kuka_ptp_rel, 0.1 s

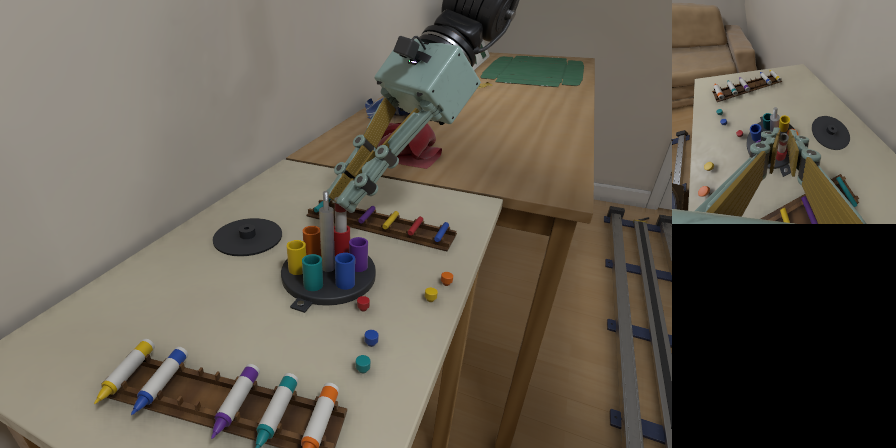R joints 27 46 117 76 47 -157, 754 -102 117, 35 61 -70, 87 -50 0, 16. Torso joints 147. Camera 497 432 407, 40 -77 -50, -89 -45 -2

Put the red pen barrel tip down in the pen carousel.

PTP_REL {A1 0.00, A2 0.08, A3 0.00, A4 0.08, A5 -0.02, A6 -0.11}
GRIP(7.9)
